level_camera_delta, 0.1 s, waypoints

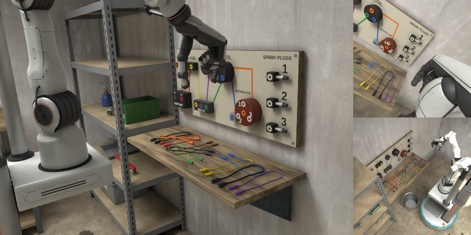R 66 143 950, -2 100 7, 87 -1 49, 54, tips 22 12 177, 22 112 175, 9 62 105, -14 57 94, -30 55 85. Base. Camera 1315, -2 26 97, 100 7 0

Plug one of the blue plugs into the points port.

R510580570501501499476t501516485i503481481m500500500r500500500l499499501 B500500500
